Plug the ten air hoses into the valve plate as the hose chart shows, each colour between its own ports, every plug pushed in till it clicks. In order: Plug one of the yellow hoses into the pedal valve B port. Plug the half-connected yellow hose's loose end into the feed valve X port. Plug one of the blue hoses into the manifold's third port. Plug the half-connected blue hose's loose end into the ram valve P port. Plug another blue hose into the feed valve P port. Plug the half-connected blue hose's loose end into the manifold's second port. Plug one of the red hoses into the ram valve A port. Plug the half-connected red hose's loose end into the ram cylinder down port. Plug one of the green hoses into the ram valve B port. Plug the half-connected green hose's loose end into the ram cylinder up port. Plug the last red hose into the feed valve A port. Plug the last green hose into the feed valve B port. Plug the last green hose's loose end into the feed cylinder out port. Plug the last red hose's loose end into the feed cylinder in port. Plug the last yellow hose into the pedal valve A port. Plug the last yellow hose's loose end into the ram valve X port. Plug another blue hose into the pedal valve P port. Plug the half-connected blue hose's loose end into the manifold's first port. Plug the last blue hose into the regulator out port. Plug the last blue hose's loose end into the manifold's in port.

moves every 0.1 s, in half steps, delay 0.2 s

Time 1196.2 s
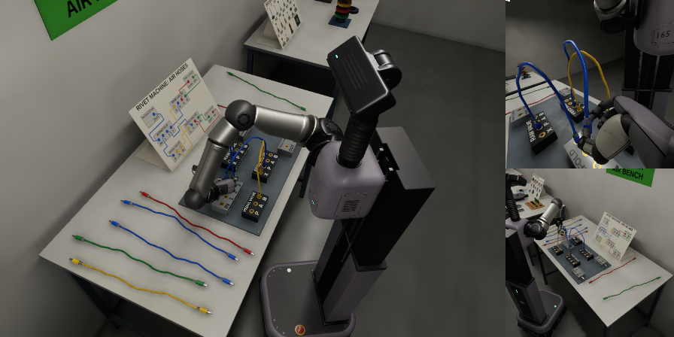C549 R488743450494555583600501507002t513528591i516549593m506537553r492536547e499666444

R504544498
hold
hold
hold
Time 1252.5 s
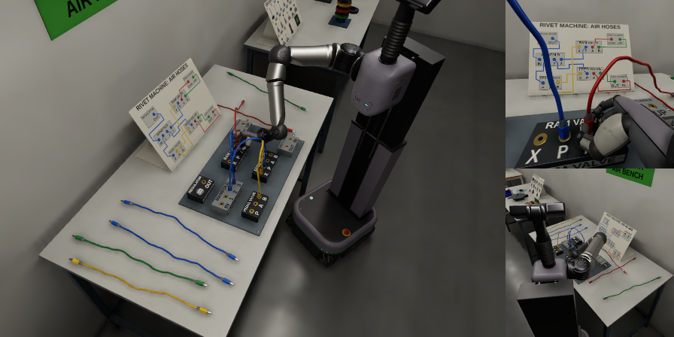C549 R495764509438566457440497580001t519531590i516550591m506538553r492536547e536685560

hold
Rt500524482i506475480
hold
R507516500500508496500
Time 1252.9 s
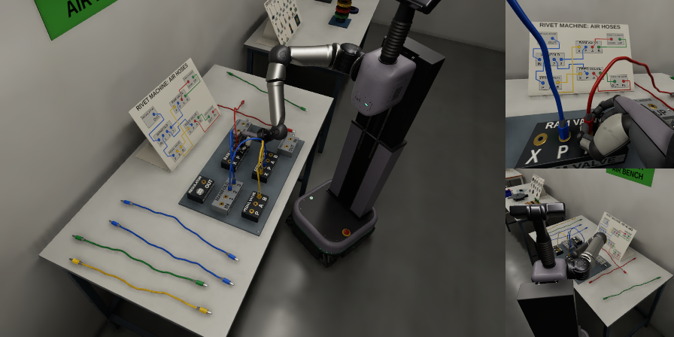C549 R495764509438566457440497580001t519531590i516550591m506538553r492536546e536685560

R508520498499522497500
R509522496499522497500
R506522497501502498500
R507520500502476497500e497506521
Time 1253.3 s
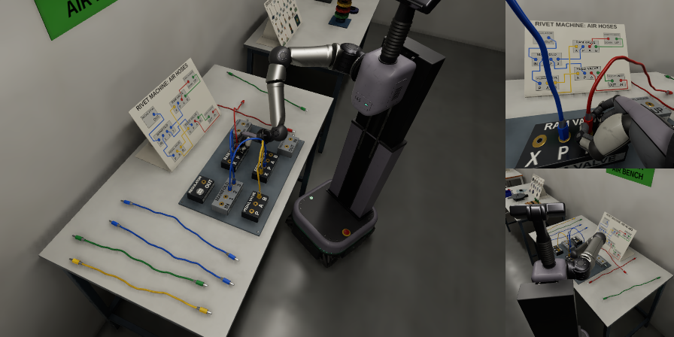C549 R495765509435566462447497585000t521531589i515550592m506538553r492536546e536686557

R506520501500458496500
R503518502500452496500
R503520502499450497500
R503520502500464496500
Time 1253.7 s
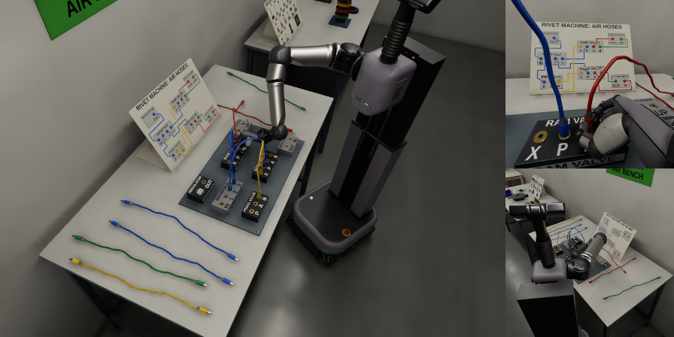C549 R495765509442566452434496575000t522532589i515551592m506538553r492536546e536685562

R504520500500494496500
R505520499500514496500
R505520499500518496500
hold
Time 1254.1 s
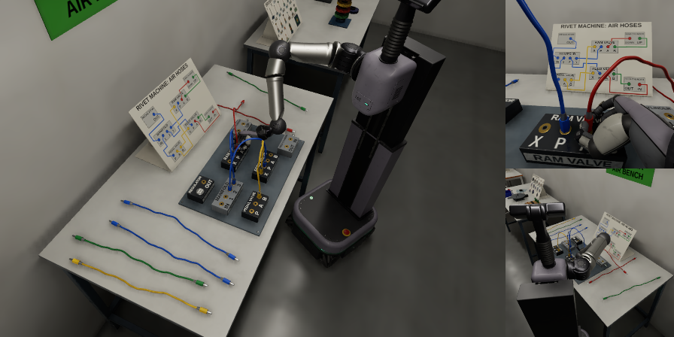C549 R495765509447566447427496568000t522532589i515551592m506538553r492536546e536684565

hold
hold
R504510500501500498500t499518488i505478485
R503500499500498500500t499508496i502490495
R503498499t500499500i500501500
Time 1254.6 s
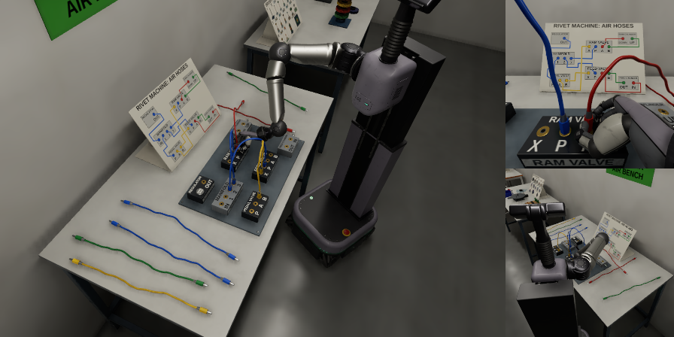C549 R495765509445566449430496571000t522532589i515551592m506538553r492536546e536684563

R504496500t500498500i500502500
R514494513t500497500i500503500
R525492521502500501500t500496500i499504500
R537488519510500510500t496491501i499507500m500499504r500498504
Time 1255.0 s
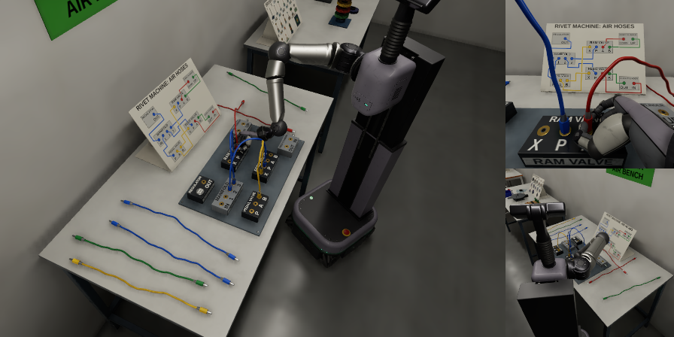C549 R496765509445566449429496570004t522529589i515553592m506538553r492536546e536684564

R543486509518500520500t494491501i499505499m500500505r500499504
R543486497523500525500t494494501m500500505r500499504
R538488494522500522500t496498501m500500505r500499505
R525492496516500516500
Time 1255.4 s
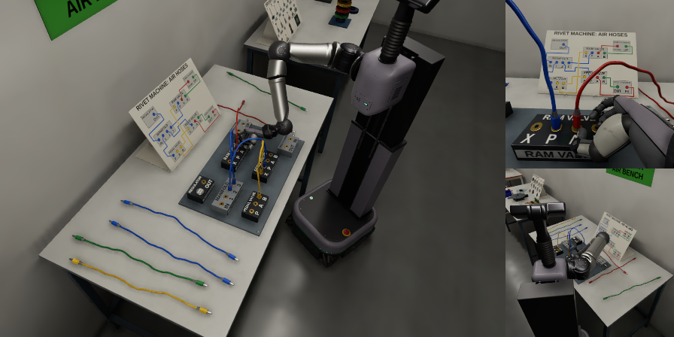C549 R502763512440565454430485569015t517520590i514559591m506538557r492535550e536683562

Rm500499503r500499503
R505498499t499500500r500500502
hold
Rm500500501
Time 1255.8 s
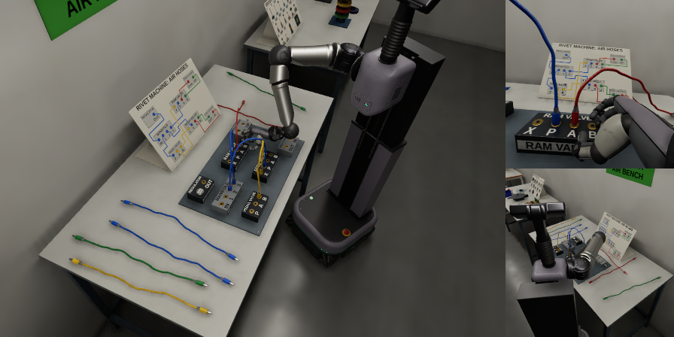C549 R504762512436564458431475568015t515520591i514559591m506537561r492534555e536684558

hold
R495500501495502493500
R480500502488502481500
R467498504482502471500
R463496504479502465500
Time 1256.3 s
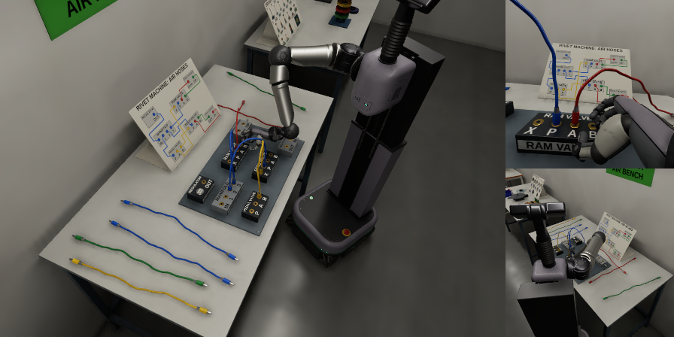C549 R503762511438565457431479569015t514520590i514559591m506537562r492534555e536683559

R464498498481500468500
R468500488487500479500
R474502480
R482502480
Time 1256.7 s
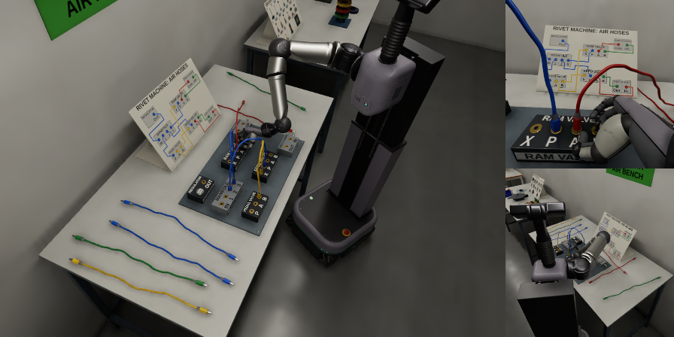C549 R498762512448570451429498571015t514520590i514559591m506537562r492534555e536680567

R490500485
hold
hold
hold
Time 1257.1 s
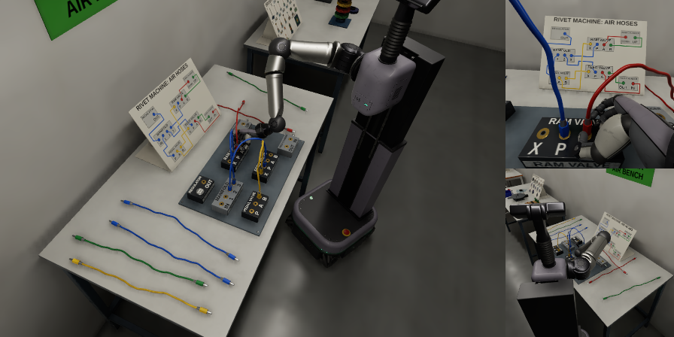C549 R495763509450571450429501571015t514520590i514559591m506537562r492534555e536681566

Rt500504500i500496501
Rt500505500
Ri500495500
Ri501495500
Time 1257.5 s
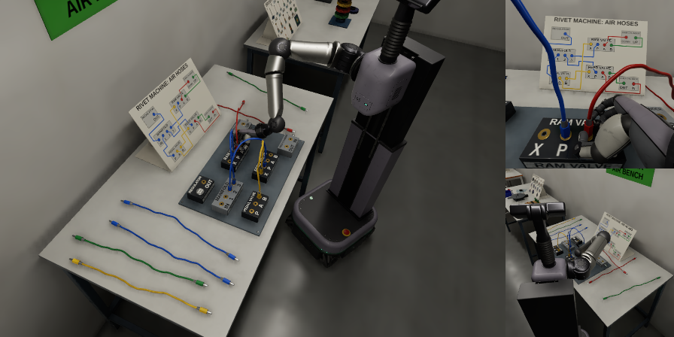C549 R495763509450571450429501571010t514524591i514556592m506537562r492534555e536681566

Ri500495500
Rt500501500i500495500
Rt500502500i500495500
Rt501503500i501495500
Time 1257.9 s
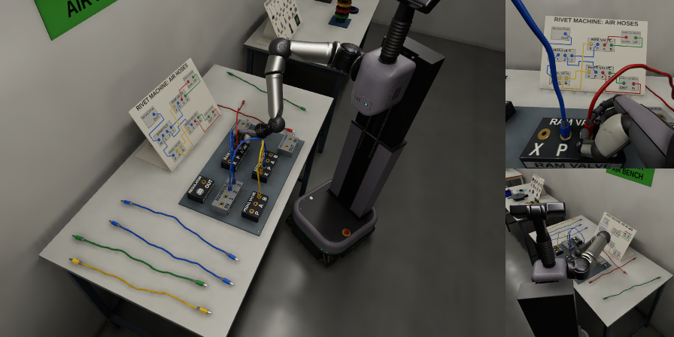C549 R495763509450571450429501571006t514525591i515551592m506537562r492534555e536681566

Rt500501500i500500499
Rt501509495i502490494m500500499r500500499
Rt502519488i504481486m500500497r500500497
Rt504525482i506476480
